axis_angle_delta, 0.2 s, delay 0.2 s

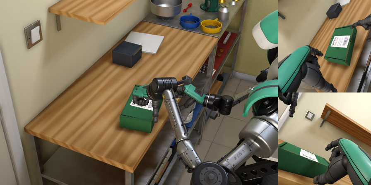R 452 -24 922, 81 15 -56, 57 -7 82, 56, tips 15 -1 124, 15 96 125, 7 43 75, -10 40 66, -21 39 60. L 471 176 1010, 7 -4 -100, -80 59 -8, 69, tips 15 11 123, 15 -104 124, 7 -43 74, -10 -40 66, -21 -39 60. Base. Camera 60 1159 1863, 33 -73 -59, -90 -43 2

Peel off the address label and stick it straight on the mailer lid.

right position: 3.8 -8.2 4.7; rotation: -0.46 0.67 0.59 18.3; gripper: 6.9; thumb: 0.0 -0.9 -0.1; index: 0.0 0.7 -0.1; middle: 0.0 0.0 -0.1; ring: 0.0 0.0 0.0; little: 0.0 0.0 0.0
left position: 0.0 0.0 0.0; gripper: 6.9; thumb: 0.0 0.0 0.0; index: 0.0 0.0 0.0; middle: 0.0 0.0 0.0; ring: 0.0 0.0 0.0; little: 0.0 0.0 0.0
base: 0.0 0.0 0.0
